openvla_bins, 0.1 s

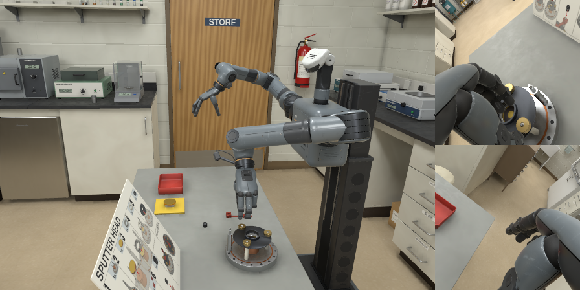R -53 -158 1657, -2 94 33, -99 1 -10, 96, tips 17 -13 122, 29 106 123, 6 107 125, -18 107 121. L 77 213 1064, -3 94 35, -14 -35 93, 37, tips 16 -20 123, 26 -74 124, 6 -73 124, -13 -40 66. Base. Camera 681, 2 -95 -33

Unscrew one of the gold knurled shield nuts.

128 128 128 128 128 128 255 128 128 128 128 128 128 128 128 128 128 128 128 130 131 117 127 163 140 99 128 128 128 128 128 128 128 128 128 128 128 128 128 128 128
